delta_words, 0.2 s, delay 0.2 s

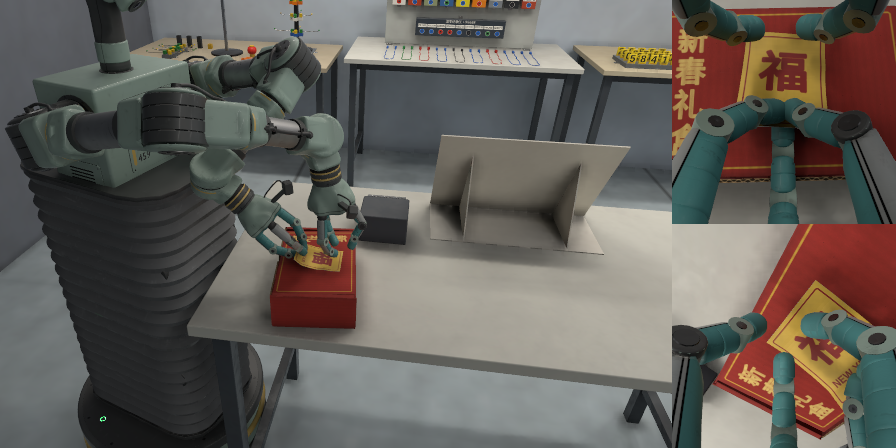R 13 574 900, 18 98 0, -98 18 3, 30, tips 0 -23 147, 20 11 146, -20 12 146. L -69 587 901, 72 69 -4, 30 -36 -88, 0, tips 0 7 147, 6 -2 144, -7 -5 146. Base. Camera 1469, 1 50 86, 100 -1 0

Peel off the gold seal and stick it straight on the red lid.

R away 1 open 1t500500500i500500500m500500500 L right 2 away 2t500490495i492504495m511508493 B500500500
